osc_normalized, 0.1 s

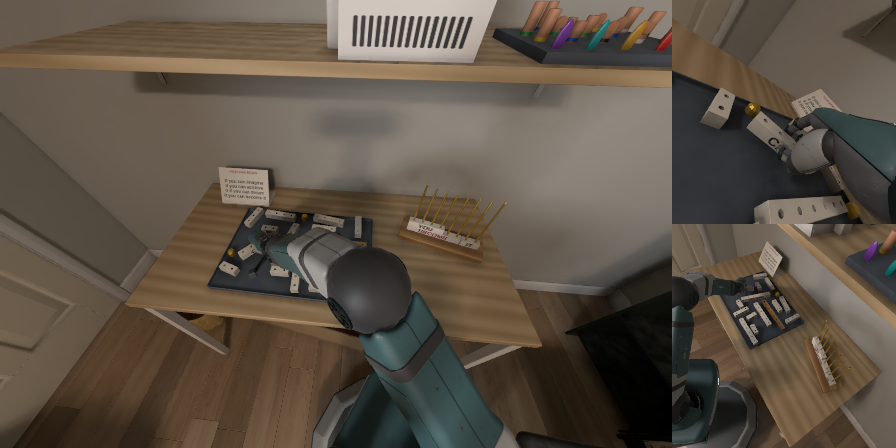R 216 688 792, 7 25 -96, 22 94 26, 0, tips 19 57 116, 22 91 126, 5 31 95. Base. Head 35 49. Camera 4 219 1437, 54 38 -75, 58 -81 0

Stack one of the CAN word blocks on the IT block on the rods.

[0.079, -0.067, 0.062, -0.003, 0.005, -0.038, 1.00, 0.000, 0.000, 0.000, 0.000, 0.000, 0.000, 0.000, 0.000, 0.000, 0.000, 0.000, 0.000, 0.000, 0.000]
